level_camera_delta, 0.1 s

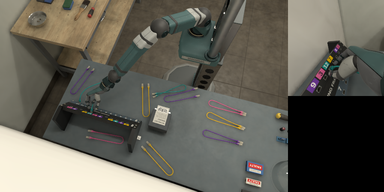R -366 1102 381, -17 57 -80, -97 5 24, 14, tips 15 27 124, 15 68 125, 6 43 73. Base. Camera 2090, -5 93 38, 100 5 0

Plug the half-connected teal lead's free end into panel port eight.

R503483499500500500500t500500500i500499500m500501507 B500500500
